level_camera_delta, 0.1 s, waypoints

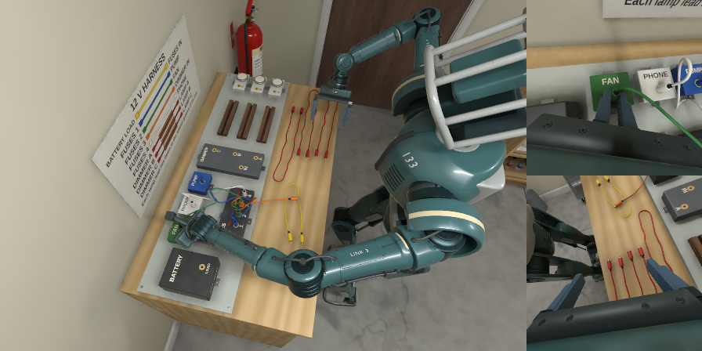R 256 869 791, -17 79 -60, -96 2 30, 110. L -254 949 379, -49 82 31, 54 0 84, 13. Base. Camera 1019, 1 85 53, 100 -1 0

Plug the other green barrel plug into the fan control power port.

R499501501500500500500 L499507500500499500487 B500500500
